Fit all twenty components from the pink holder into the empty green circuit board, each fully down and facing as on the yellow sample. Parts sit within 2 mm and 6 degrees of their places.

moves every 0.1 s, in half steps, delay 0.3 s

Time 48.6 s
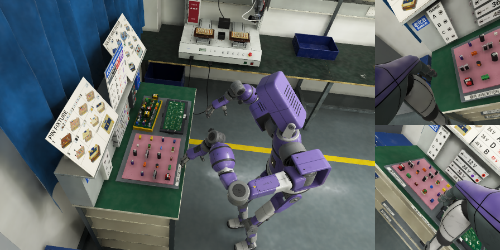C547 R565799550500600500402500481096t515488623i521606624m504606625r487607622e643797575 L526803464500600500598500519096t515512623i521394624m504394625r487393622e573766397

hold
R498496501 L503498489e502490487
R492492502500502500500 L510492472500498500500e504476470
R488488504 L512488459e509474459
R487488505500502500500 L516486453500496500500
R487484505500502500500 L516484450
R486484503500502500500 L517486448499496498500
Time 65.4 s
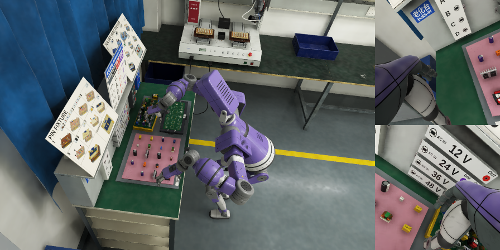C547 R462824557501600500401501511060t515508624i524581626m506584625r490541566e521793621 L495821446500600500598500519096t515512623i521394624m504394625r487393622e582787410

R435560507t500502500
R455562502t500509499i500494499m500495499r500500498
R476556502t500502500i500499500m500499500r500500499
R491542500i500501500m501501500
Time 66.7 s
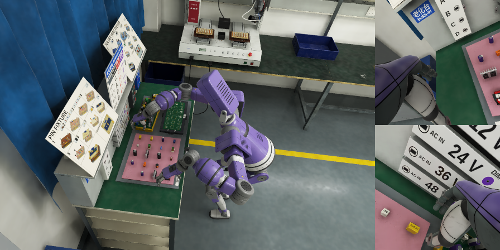C547 R439846558500600500401500511047t515516624i524578625m507578625r490541566e515806611 L495821446500600500598500519096t515512623i521394624m504394625r487393622e582787410

R502542487500502500500t500503500i500495500m500495500
R502532495t500504500i500495500m500495500
R502522499t500504500i500495500m500495500
R500512500t500504500i500495500m500495500
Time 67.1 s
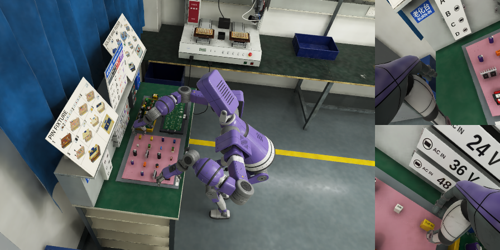C547 R440855553500600500401500511034t515521624i524570625m507570625r490541566e515811608 L495821446500600500598500519096t515512623i521394624m504394625r487393622e582787410

Rt500504500i500495500m500495500
Rt500504500i500495500m500495500
Rt500504500i500495500m500495500
Rt500504500i500494500m500495500
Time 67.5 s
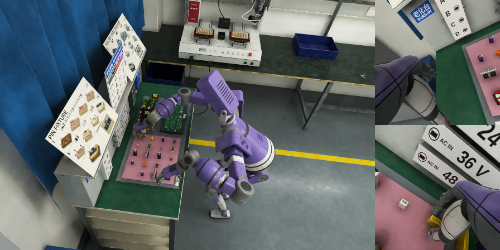C547 R440860553500600500401500512024t515526624i524564625m507564625r490541566e515813608 L495821446500600500598500519096t515512623i521394624m504394625r487393622e582787410

Rt500504500i500494500m500495500
Rt500505500i500494500m500495500
Rt500503499i499498499m499499499
Rt500508498i499497498m499497498r500500498
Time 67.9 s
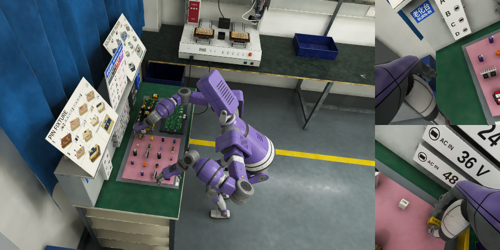C547 R440860553500600500401500512013t515530624i524558626m507558625r490541566e515813608 L495821446500600500598500519096t515512623i521394624m504394625r487393622e582787410

R500500500t501512496i498495497m499495497r500500497
R500488500e501486502
R501470502t501512497i499493498m500494498r500500497
R508448507t501511497m500493497r500500497
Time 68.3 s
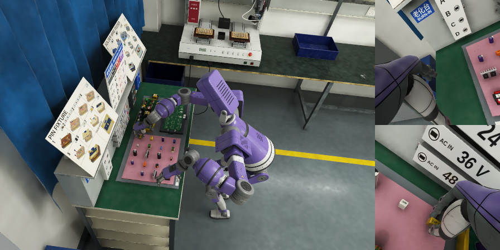C547 R440860553500600500401500512010t515531625i524556626m506557625r490541566e515813608 L495821446500600500598500519096t515512623i521394624m504394625r487393622e582787410

R520438516
R543438536r500500497
R565448555
R579466568e544484588
